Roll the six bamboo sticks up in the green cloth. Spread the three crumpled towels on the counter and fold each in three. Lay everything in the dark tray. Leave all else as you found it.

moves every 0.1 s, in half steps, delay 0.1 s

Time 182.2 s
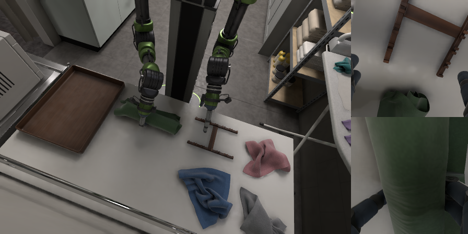C560 R484690352501600500538500593042t500472643i512531646m488532646e475651451 L551669348498599486493486401126t500575645i512426647m488426646e582652448

R503504510
R503504510
R503504512
hold
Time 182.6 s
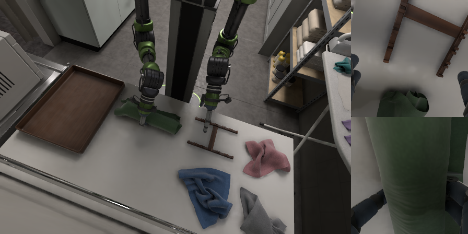C560 R485689352501600500538500593043t500472643i512531646m488532646e475651452 L551669348498599486493486401126t500575645i512426647m488426646e582652448

R503504510
R503504510
R503504510
R503504510
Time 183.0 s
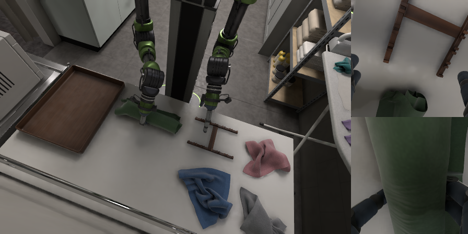C560 R485689353501600500538500593043t500472643i512531646m488532646e475652453 L551669348498599486493486401126t500575645i512426647m488426646e582652448

R503504510
hold
hold
R502504506
